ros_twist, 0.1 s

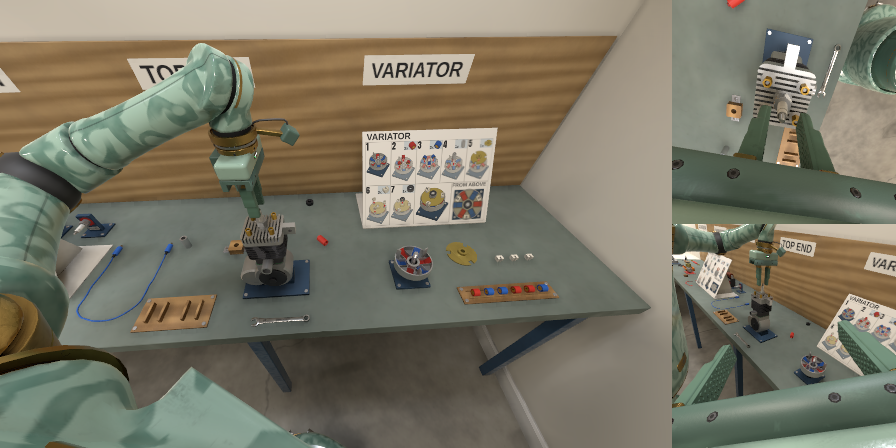R 353 -235 352, 25 96 -12, 91 -19 36, 110. L 402 329 265, 0 0 -100, -89 -46 0, 29. Base. Camera 146 35 562, 65 30 -70, 43 -90 0

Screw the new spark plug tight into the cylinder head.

right_twist: {linear: {x: 0.000, y: 0.000, z: 0.000}, angular: {x: 0.00, y: 0.00, z: 0.00}}
right_gripper: {position: 0.110}
left_twist: {linear: {x: -0.129, y: -0.038, z: 0.075}, angular: {x: 0.00, y: 0.00, z: 0.00}}
left_gripper: {position: 0.029}
cmd_vel: {linear: {x: 0.000, y: 0.000}, angular: {z: 0.00}}
